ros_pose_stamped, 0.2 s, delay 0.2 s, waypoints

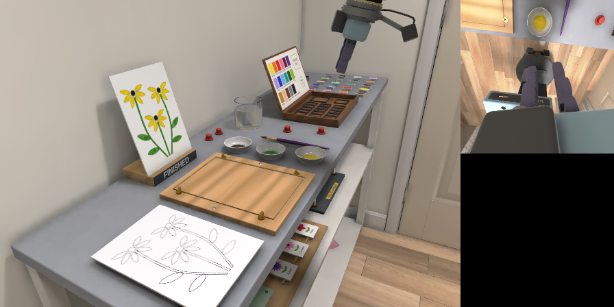R 458 -12 214, 23 8 -97, 32 -95 0, 20. Camera 304 664 355, 48 -76 -44, -86 -51 -5
pose: {position: {x: 0.4579, y: -0.0124, z: 0.2143}, orientation: {x: -0.980, y: -0.160, z: -0.120, w: 0.020}}
gripper: {position: 0.0195}

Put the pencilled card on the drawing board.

pose: {position: {x: 0.4537, y: 0.0803, z: 0.1906}, orientation: {x: -0.920, y: -0.301, z: -0.252, w: 0.006}}
gripper: {position: 0.0180}
